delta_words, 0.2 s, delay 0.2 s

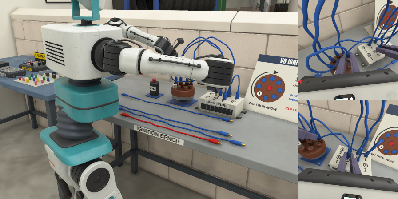R 328 404 1238, 35 57 75, 90 0 -43, 14. L 210 368 1346, 59 70 41, 57 0 -82, 14. Base. Camera 521, 0 34 94, 100 1 0

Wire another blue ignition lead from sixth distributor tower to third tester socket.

R right 1 down 27 tipaway 1 close 14 L down 30 tipaway 1 cw 1 tipright 1 close 14 B500500500
